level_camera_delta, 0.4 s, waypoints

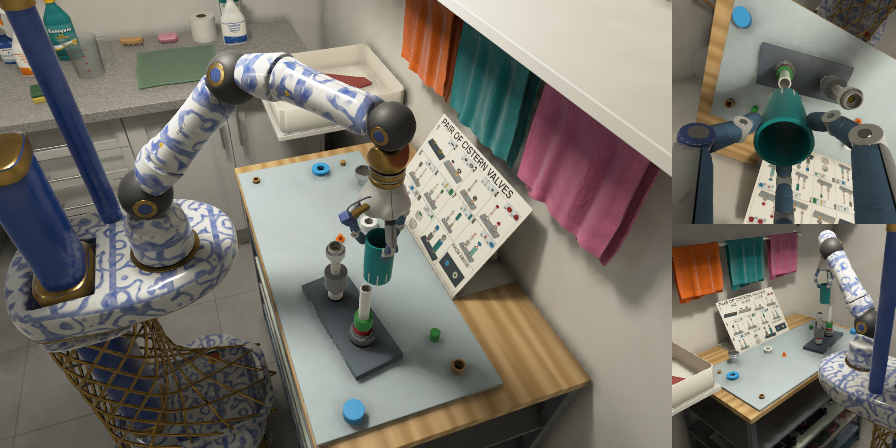R 86 651 624, 0 100 -1, -21 1 98, 51, tips 0 -33 146, 29 17 146, -29 17 146. Base. Camera 1815, 0 70 72, 100 0 0

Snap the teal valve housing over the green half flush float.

R479507481500500500485t500520493i473486488m527484487 B500500500
